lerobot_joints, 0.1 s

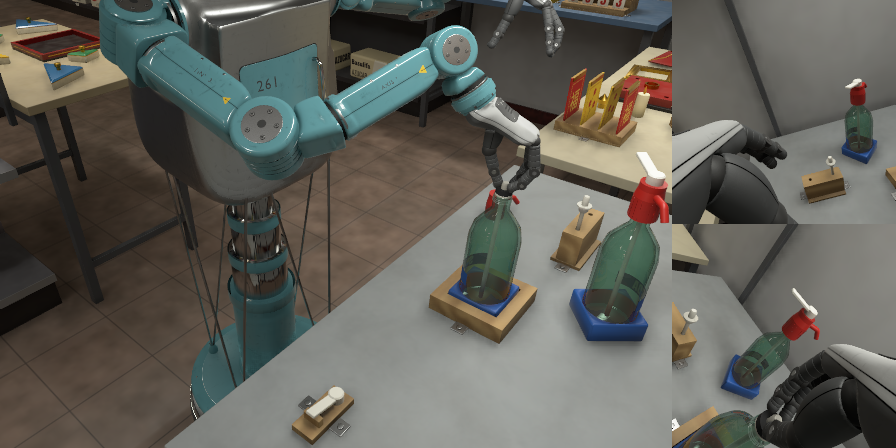R joints 72 2 -59 79 33 -84 42, 570 49 260, 2 2 -100, 95 32 3, 7, tips 15 36 124, 24 59 125, 7 58 125. L joints 7 74 26 124 80 -81 51, 419 372 371, 11 -40 -91, -97 -25 0, 96, tips 15 10 124, 24 -103 125, 6 -104 126. Torso joints 362. Base. Camera 873 -697 690, -55 62 -56, 75 66 -1
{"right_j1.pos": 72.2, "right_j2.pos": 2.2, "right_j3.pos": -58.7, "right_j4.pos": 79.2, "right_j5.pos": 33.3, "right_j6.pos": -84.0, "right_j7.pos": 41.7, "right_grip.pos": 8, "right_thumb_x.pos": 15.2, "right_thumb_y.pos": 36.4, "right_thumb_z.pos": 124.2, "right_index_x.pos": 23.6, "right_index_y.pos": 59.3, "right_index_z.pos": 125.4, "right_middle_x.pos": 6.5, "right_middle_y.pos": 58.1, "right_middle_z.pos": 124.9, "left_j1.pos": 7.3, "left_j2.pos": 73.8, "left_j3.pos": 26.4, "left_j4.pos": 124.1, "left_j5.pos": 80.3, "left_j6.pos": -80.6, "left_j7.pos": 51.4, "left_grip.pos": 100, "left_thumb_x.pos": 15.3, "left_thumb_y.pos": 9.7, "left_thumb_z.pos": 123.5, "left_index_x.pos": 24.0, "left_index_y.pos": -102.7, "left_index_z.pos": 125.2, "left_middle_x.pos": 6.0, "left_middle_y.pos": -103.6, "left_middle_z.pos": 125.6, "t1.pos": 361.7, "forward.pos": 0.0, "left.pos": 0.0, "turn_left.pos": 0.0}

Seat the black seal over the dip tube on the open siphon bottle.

{"right_j1.pos": 72.4, "right_j2.pos": 2.1, "right_j3.pos": -58.5, "right_j4.pos": 79.1, "right_j5.pos": 33.4, "right_j6.pos": -84.2, "right_j7.pos": 41.6, "right_grip.pos": 36, "right_thumb_x.pos": 16.2, "right_thumb_y.pos": 21.5, "right_thumb_z.pos": 122.7, "right_index_x.pos": 23.5, "right_index_y.pos": 73.5, "right_index_z.pos": 125.3, "right_middle_x.pos": 6.5, "right_middle_y.pos": 76.2, "right_middle_z.pos": 124.4, "left_j1.pos": 4.8, "left_j2.pos": 71.1, "left_j3.pos": 25.1, "left_j4.pos": 124.3, "left_j5.pos": 77.8, "left_j6.pos": -78.7, "left_j7.pos": 44.6, "left_grip.pos": 79, "left_thumb_x.pos": 14.8, "left_thumb_y.pos": -3.0, "left_thumb_z.pos": 125.0, "left_index_x.pos": 24.0, "left_index_y.pos": -90.4, "left_index_z.pos": 125.6, "left_middle_x.pos": 6.0, "left_middle_y.pos": -92.4, "left_middle_z.pos": 125.6, "t1.pos": 361.6, "forward.pos": 0.0, "left.pos": -0.1, "turn_left.pos": 0.0}
